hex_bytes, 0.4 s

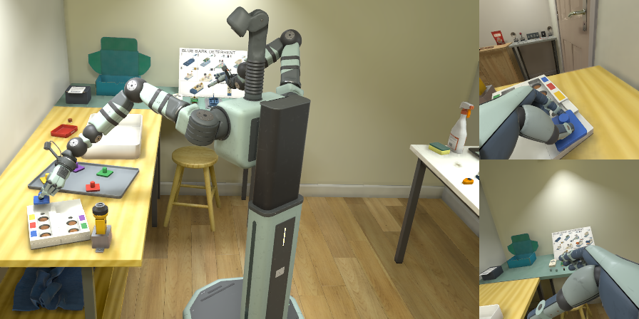R -80 599 2170, -85 42 31, 25 -20 95, 81, tips 13 -10 103, 18 89 104, 3 90 105, -11 90 102. L -620 842 1476, -62 77 -18, -27 1 96, 5, tips 13 -28 104, 13 -53 105, 6 -37 54, -8 -36 48. Base. Camera 911, 3 41 91, 100 -7 0

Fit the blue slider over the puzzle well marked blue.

7FE8037FF8008008000008008008008008008008008008008008008007967F889F85B7E0795FFF800800800800800800800800800800800800800800800
